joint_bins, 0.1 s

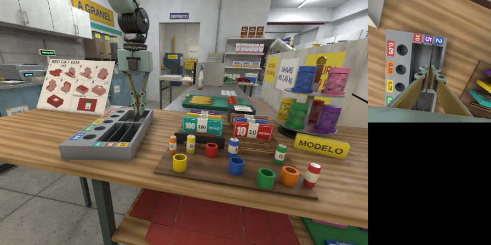R joints 11 43 95 0 42 157, 838 -155 71, 0 0 -100, 21 -98 0, 3. Torso joints 149. Camera 189 -479 275, 92 17 -34, 20 -98 4

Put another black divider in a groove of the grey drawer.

128 129 128 128 126 128 0 128
